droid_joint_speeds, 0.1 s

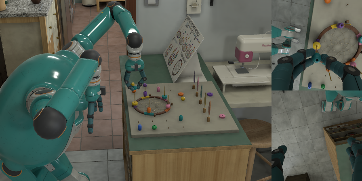R joints 123 98 -50 142 136 -101 -10, 262 -238 1055, 0 0 -100, 0 100 0, 126, tips 0 -75 146, 12 74 147, -12 74 147. L joints 147 86 -107 133 -67 77 87, 368 209 959, 0 0 -100, 95 31 0, 11, tips 0 16 145, 12 -11 146, -12 -13 146. Torso joints 392. Base. Camera 530 -1449 1826, -8 88 -47, 100 9 -1

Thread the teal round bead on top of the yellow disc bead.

[0.00, 0.00, 0.00, 0.00, 0.00, 0.00, 0.01, 0.00, 0.000, 0.000, 0.000, 0.000, 0.000, 0.000, 0.000, 0.000, 0.000, 0.01, 0.07, 0.00, 0.17, -0.20, -0.09, 0.14, 1.00, 0.000, 0.000, 0.000, 0.000, 0.000, 0.000, 0.000, 0.000, 0.000, 0.000, 0.000, 0.000, 0.00]
